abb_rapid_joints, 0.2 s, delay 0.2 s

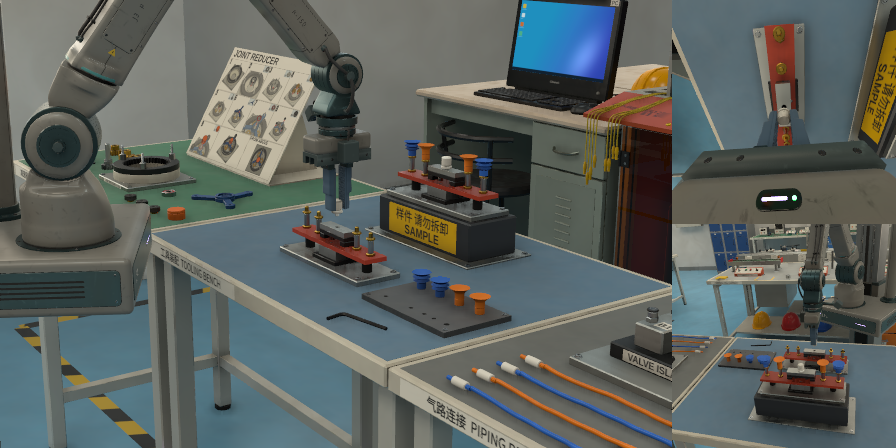R joints -3 27 15 114 -11 41 -94, 500 122 112, 0 0 -100, 87 49 0, 17. Torso joints 506. Base. Camera 357 -1750 591, 7 96 -27, 100 -8 0
MoveAbsJ [-3.2,27.1,15.1,113.6,-10.7,40.6,-94.4], vmax, fine, tool0;
g_MoveTo 16.7;
Set_torso [505.6];
Set_base [0.0,0.0,0.0];

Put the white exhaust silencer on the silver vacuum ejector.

MoveAbsJ [-3.6,28.5,14.8,114.1,-11.0,38.7,-93.5], vmax, fine, tool0;
g_MoveTo 12.6;
